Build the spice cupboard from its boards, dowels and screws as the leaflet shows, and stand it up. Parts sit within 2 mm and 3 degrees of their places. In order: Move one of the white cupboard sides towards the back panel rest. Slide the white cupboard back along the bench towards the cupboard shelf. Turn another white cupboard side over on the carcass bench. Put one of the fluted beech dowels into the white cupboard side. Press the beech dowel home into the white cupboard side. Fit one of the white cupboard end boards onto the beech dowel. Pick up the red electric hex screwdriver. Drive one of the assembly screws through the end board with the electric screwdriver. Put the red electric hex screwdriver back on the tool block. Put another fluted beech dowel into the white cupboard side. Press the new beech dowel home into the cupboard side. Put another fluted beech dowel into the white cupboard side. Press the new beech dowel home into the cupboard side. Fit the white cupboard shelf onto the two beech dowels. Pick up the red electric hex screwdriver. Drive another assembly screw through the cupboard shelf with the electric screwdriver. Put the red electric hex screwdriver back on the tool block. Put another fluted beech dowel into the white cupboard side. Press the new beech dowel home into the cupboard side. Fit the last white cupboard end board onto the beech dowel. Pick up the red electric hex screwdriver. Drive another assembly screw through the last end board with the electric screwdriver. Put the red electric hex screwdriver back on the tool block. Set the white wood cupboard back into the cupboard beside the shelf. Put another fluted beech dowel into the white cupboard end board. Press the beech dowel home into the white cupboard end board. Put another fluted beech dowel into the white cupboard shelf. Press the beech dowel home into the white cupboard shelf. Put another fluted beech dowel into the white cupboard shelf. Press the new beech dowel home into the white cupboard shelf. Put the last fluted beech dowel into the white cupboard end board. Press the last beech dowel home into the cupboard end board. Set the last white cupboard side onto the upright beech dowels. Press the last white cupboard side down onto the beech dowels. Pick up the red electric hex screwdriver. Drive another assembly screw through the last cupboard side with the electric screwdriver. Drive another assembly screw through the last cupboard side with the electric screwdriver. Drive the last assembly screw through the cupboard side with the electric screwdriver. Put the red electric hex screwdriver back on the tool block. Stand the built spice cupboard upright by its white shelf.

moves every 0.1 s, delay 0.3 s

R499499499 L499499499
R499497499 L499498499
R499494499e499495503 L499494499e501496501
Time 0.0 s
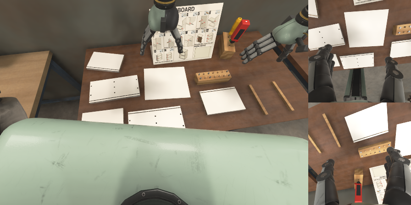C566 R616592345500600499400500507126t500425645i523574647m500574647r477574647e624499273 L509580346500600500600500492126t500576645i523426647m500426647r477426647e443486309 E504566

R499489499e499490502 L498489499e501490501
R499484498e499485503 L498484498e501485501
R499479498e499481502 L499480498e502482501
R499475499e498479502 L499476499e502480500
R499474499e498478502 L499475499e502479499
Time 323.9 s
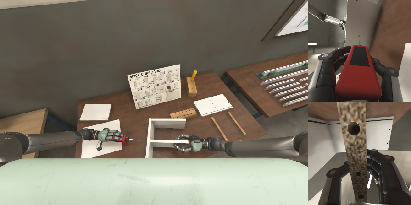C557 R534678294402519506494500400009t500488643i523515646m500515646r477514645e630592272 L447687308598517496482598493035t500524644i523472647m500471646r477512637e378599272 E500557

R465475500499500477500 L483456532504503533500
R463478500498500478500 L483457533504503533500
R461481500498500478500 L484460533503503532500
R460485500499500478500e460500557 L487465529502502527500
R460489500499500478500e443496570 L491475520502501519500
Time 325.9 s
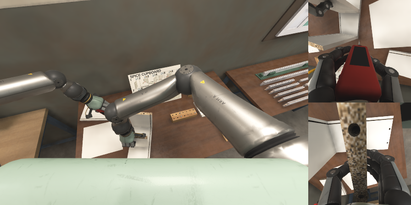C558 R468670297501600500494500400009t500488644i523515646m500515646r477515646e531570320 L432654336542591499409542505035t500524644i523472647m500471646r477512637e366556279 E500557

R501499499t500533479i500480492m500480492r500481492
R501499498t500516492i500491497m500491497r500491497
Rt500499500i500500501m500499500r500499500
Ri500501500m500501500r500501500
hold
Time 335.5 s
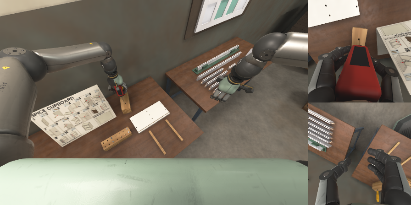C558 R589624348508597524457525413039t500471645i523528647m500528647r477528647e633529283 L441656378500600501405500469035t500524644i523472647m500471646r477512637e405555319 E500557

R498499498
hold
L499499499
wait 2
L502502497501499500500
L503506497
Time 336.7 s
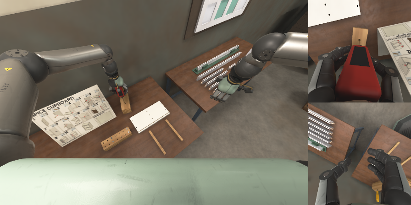C558 R589624347508597524457525413039t500471645i523528647m500528647r477528647e633529283 L441658378499600502405500468035t500524644i523472647m500471646r477512637e406557319 E500557

L500504498e505502502
Le504499501
hold
hold
hold
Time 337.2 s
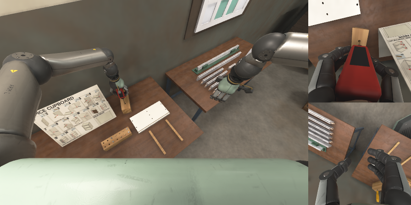C558 R589624347508597524457525413039t500471645i523528647m500528647r477528647e633529283 L441663378499600502405500468035t500524644i523472647m500471646r477512637e407558319 E500557

L499505499
L499511499
L499515498
L499515498
L500516499
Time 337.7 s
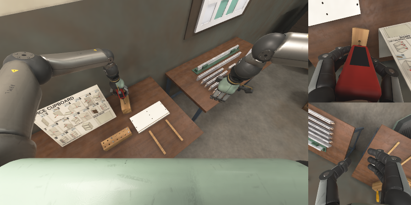C558 R589624347508597524457525413039t500471645i523528647m500528647r477528647e633529283 L441664378500600502405500468035t500524644i523472647m500471646r477512637e407559319 E500557

L500516498
L499513498
L499510498
L499504499
hold
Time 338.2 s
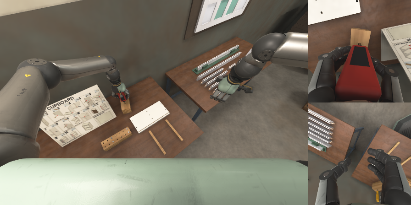C558 R589624347508597524457525413039t500471645i523528647m500528647r477528647e633529283 L441673378500600502405500468035t500524644i523472647m500471646r477512637e410565320 E500557

hold
hold
L500499498t500480493i500514497m500515497
Lt500501500i500501500m500501500
Li500499500m500499500r500499500
hold
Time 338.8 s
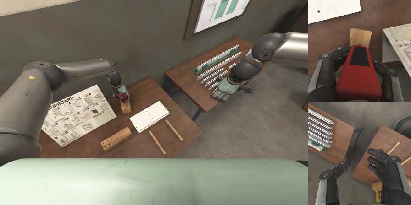C558 R589624347508597524457525413039t500471645i523528647m500528647r477528647e633529283 L441677378500600502405500468035t500524644i523472647m500471646r477512637e411567319 E500557

L499499499t500499500i500499500m500499500r500498501
Lt500500499m500499500
Lt500504500i500496500m500495500r500493502
Lt500510500i500491500m500491500r500480506
Lt500514501i500489500m500488500r500473507
Lt500514501i500489500m500489500r500471507
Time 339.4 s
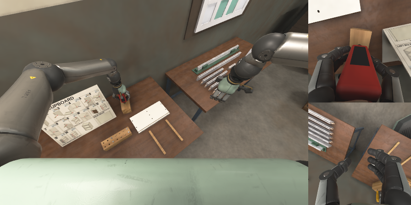C558 R589624347508597524457525413039t500471645i523528647m500528647r477528647e633529283 L441677378500600502405500468041t500527644i523470647m500469647r477511637e411567320 E500557

Lt500509500i500494499m500493500r500472504
Lt500504500i500498499m500498500r500475502
Lt500499500i500501500m500501500r500482501
Lt500499500i500502500m500502500
Li500503500m500503500r500495500
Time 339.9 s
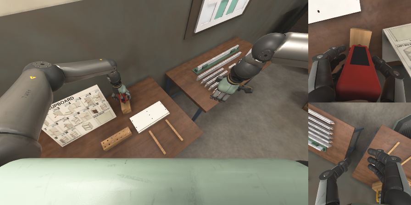C558 R589624347508597524457525413039t500471645i523528647m500528647r477528647e633529283 L441677378500600502405500468067t500541645i523458647m500456647r477479646e411567320 E500557

Li500502500m500503500
Lm500503500
hold
hold
L500490498
L500480499
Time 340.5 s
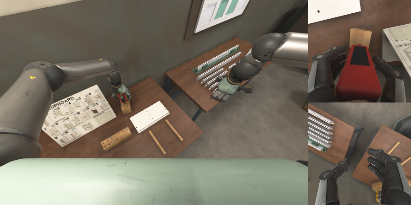C558 R589624347508597524457525413039t500471645i523528647m500528647r477528647e633529283 L441677378500600502405500468065t500541645i523460647m500459647r477461647e411567320 E500557

L499468499
L498461498
L499457499e493476500
L500456499e496475501
L500457499e497477499
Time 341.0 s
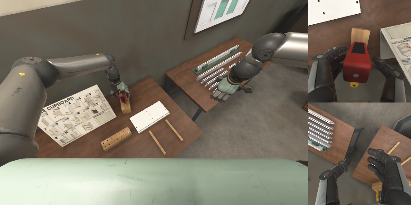C558 R589624347508597524457525413039t500471645i523528647m500528647r477528647e633529283 L441664378500600503405500468064t500541645i523460647m500460647r477461647e407560319 E500557

L499460499e498476500
R499499499 L499469499e500475500
L500479499e503482501
L500488499
hold
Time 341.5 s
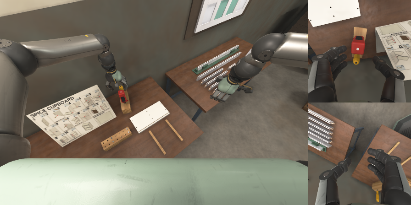C558 R589624347508597524457525413039t500471645i523528647m500528647r477528647e633528283 L441644378500600503405501468064t500541645i523460647m500460647r477461647e403548318 E500557

hold
hold
hold
Rt500493503i500511502m500507502r500510502
Rt500478505i500531502m500522504r500531503
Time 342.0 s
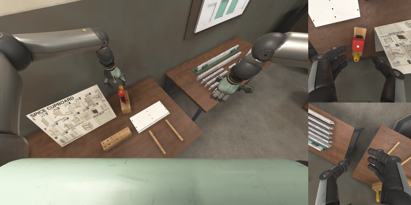C558 R588624348508597524457525413039t500471645i523528647m500528647r477528647e633529283 L441640378499600502405500468064t500541645i523460647m500460647r477461647e404544318 E500557

Rt500463503i500560491m500536502r500561491
Rt500464499i500556486m500538498r500557486
Rt500471496i500539485m500527496r500539485
Rt500483495i500518490r500517490
Ri500510493r500512491
Ri500508494
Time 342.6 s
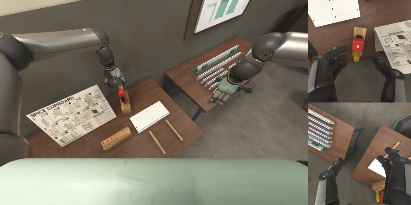C558 R588624348508597524457525413100t500442650i523579644m500560650r477580644e633529283 L441640378499600502405500468064t500541645i523460647m500460647r477461647e404544318 E500557

Rt500499499i500506495m500499500
R500497499t500504500m500495500
R499496499t500507500m500492500
Rt500510500m500490500
Rt500510500m500490500
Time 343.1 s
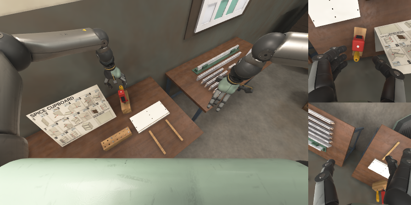C558 R588624348508597524457525413126t500426645i523601630m500573647r477602630e633529283 L441640378499600502405500468064t500541645i523460647m500460647r477461647e404544318 E500557

R500499498t500509500m500489500
Rt500507499m500490499
Rt500506499m500489499
Rt500506500m500489500 B500501502
R499499499t500507500m500489500 B499503508
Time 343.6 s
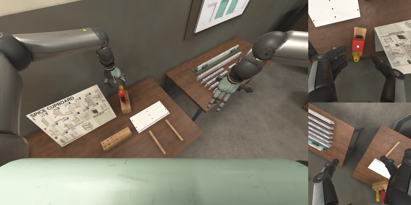C558 R589623348508597524457525413103t500438646i523602629m500559647r477602630e633528283 L441640378499600502405500468064t500541645i523460647m500460647r477461647e404544318 E500557

Rt500508500m500489500 B497506518
Rt500509500m500488500 B494509529
Rt500509500m500488500 L496499498 B492512539
Rt500509500m500488500 B491516548
Rt500509500m500488500 B490519556
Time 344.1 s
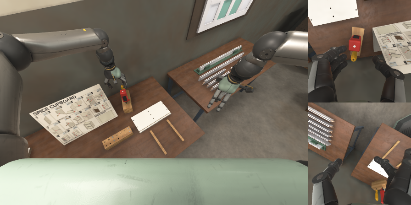C558 R588623347508597524457525413078t500447645i523602629m500543646r477602630e632528283 L441640378499600502405500468064t500541645i523460647m500460647r477461647e402544318 E500557

Rt500509500m500488500 B488520562
Rt500509500m500489500 B486522569
Rt500510500m500495500 B485523573
Rt500511500m500496500 B485524577
Rt500512500 B484525580
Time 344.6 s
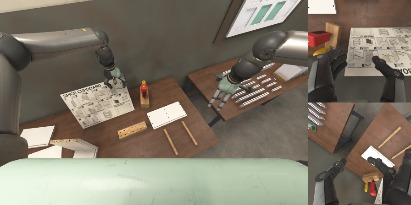C558 R588623347508597524457525413049t500459645i523602629m500526647r477602630e633528283 L441640378499600502405500468064t500541645i523460647m500460647r477461647e403543317 E500557

Rt500513500 B484526580
Rt500504499m500493498 B484525579
Rt500515494i500496504m500476489r500498502 B485524577
Rt500503499i500501500m500501500r500500499 B486523573
Rt500506499i500499500m500498500r500500499 B487522568
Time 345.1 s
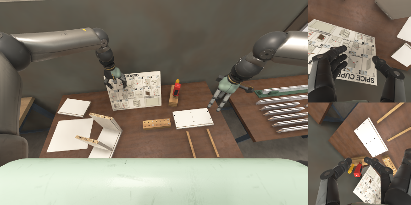C558 R589623347508597524457525413028t500473645i523602629m500519647r477602630e633528282 L441640378499600502405500468064t500541645i523460647m500460647r477461647e403543317 E500557

Rt500499502i500501499m500514505r500502498 B488520563
Ri500502498r500504496 B489517555
Ri500503498r500504496 B491515547
Rt500499501i500504496m500503501r500504496 B493512537
Ri500502498 B495509528
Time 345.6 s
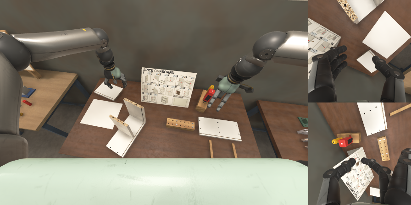C558 R589623347508597524457525413013t500481644i523600632m500512645r477599632e634528283 L442640378500600502405500468064t500541645i523460647m500460647r477461647e404544318 E500557

B497506518
B499503508
hold
hold
hold
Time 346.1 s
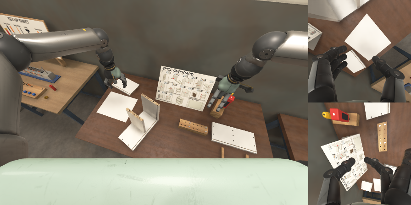C557 R589623348508597524457525413021t500480645i523603629m500519646r477600632e634528283 L442640378500600502405501468064t500541645i523460647m500460647r477461647e404544318 E500557

hold
hold
R497508496499503501500 L493496492501508500500
R496519494498506502500 L488493486502516501500
R494530492497509503500e497517512 L482490480503524502500
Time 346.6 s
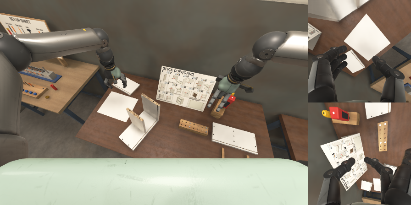C558 R588623348508597524457525413021t500480645i523603629m500519647r477600632e633528283 L441640378499600502405500468064t500541645i523460647m500460647r477461647e403544318 E500557

R492539490497512504500e496522514 L479488476504529503500
R492548487496514505500e496529514 L478486474504531504500
R491552486495516505500e495533515 L478486473503532505500
R491553487495517504500e491530518 L478487474503532505500
R491555487495516504500e489528518 L478487474503532506500
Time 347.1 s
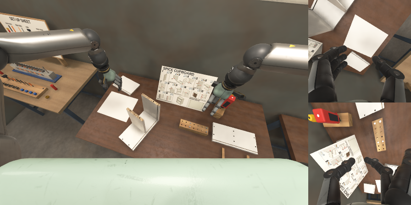C558 R586636345507598519445519419021t500480645i523603629m500519647r477600632e632535287 L435636371498600508400498501064t500541645i523460647m500460647r477461647e393539311 E500557

R491554486495516504500e487528516 L478487475503531506500
R491553486495516504500e488528514 L477487474502531507500
R491545488496514503500e487526513 L478486475502531507500
R493537489497512502500e488521511 L481488476502528507500
R496527492497509501500e491518507 L485490481501522506500
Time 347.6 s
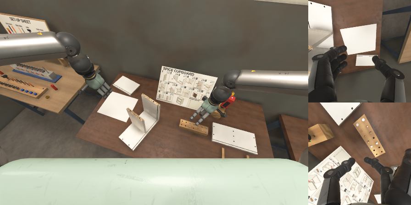C558 R582666337503600507422507438021t500480645i523603629m500519647r477600632e628551295 L423630357494598517419486557064t500541645i523460647m500460647r477461647e378533296 E500557

R498517495498505501500e493512505 L490493487501515505500
R499508498 L496496493500507503500
L499499497500502501500
hold
L500499499
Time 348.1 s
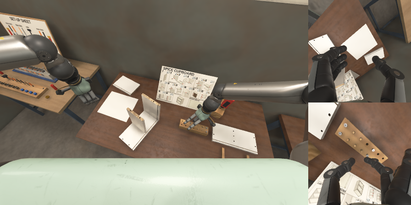C557 R579684333501600500411501455021t500480645i523603629m500519647r477600632e623562301 L413624347492597524455475586064t500541645i523460647m500460647r477461647e368533282 E500557

hold
R500499498500501500500
R499504498
R498511497
R497516497
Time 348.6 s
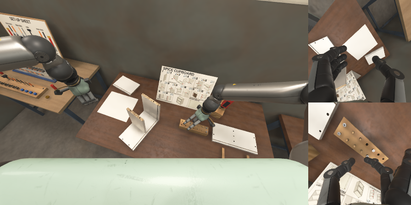C558 R578685333501600500411500455021t500480645i523603629m500519647r477600632e622562300 L413624347492597524457475587064t500541645i523460647m500460647r477461647e368533282 E500557

R497518497
R497517497501500500500
R499514498
R500512499
R500511499
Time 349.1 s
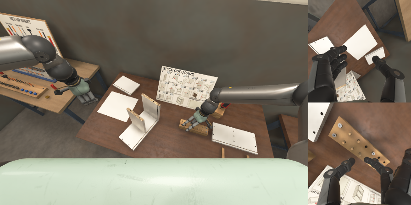C558 R577691332501600499410500456021t500480645i523603629m500519647r477600632e620566302 L413624347492597524457475587064t500541645i523460647m500460647r477461647e368533282 E500557

R500508499
hold
hold
hold
hold
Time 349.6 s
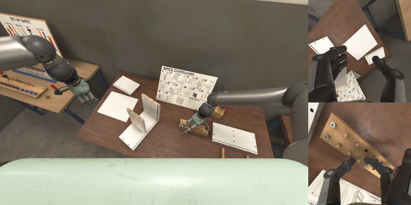C558 R577698332501600500410501456021t500480645i523603629m500519647r477600632e618570302 L413624347492597524457475587064t500541645i523460647m500460647r477461647e368533282 E500557

hold
R501500500
hold
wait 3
Rt500502500m500498500r500503497
Rt500505500m500495500
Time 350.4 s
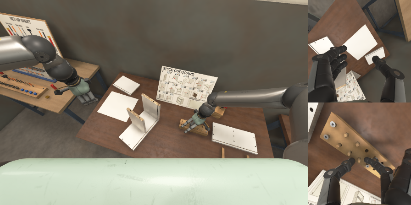C557 R577698332501600500410501456021t500480645i523603629m500519646r477600632e618570303 L413624347492597524457475587064t500541645i523460647m500460647r477461647e368533282 E500557

R501500499
Rt500505500m500495500
Rt500505500m500495500
Rt500505500m500495500
Rt500505500m500495500
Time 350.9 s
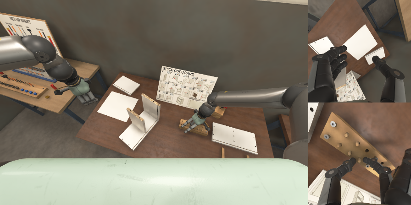C558 R577698332501600500410501456014t500483645i523603629m500515647r477599632e618570302 L413624347492597524457475587064t500541645i523460647m500460647r477461647e368533282 E500557

Rt500505500m500495500
Rt500501499m500499499
Rt500504498i500498502m500494497r500502498
Rt500506497i500494505m500490495r500499501
R500500499r500495504
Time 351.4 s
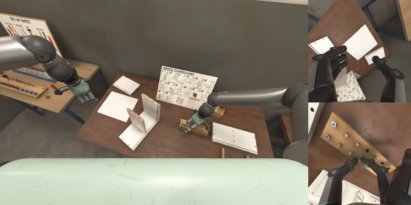C557 R577698332501600500410501456005t500488646i523603629m500510647r477599632e618570302 L413624347492597524457475587064t500541645i523460647m500460647r477461647e368533282 E500557

Ri500494505r500494505
Ri500494505r500494505
Ri500494505r500495504
Ri500493505
hold
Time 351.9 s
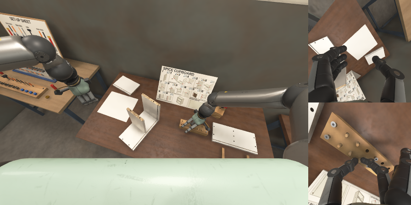C558 R577698332501600500410501456003t500488645i523597634m500509646r477594636e618570302 L413624347492597524457475587064t500541645i523460647m500460647r477461647e368533282 E500557

R500499499
R500495499i500497502r500499501
R500490499t500505498i500497502m500493497
R500487499t500503499i500499500m500496499r500501499
R501486499i500503498r500504497
